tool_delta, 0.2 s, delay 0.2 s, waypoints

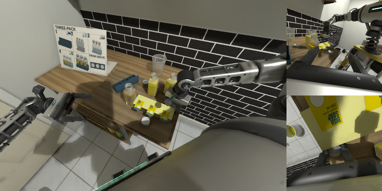R 165 472 284, 0 100 0, -82 0 57, 42. L -243 342 208, 100 0 -3, -3 0 -100, 95. Base. Head -24 52. Camera 499, 0 79 61, 100 0 0

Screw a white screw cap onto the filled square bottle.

R508518430500500500490 L499500499
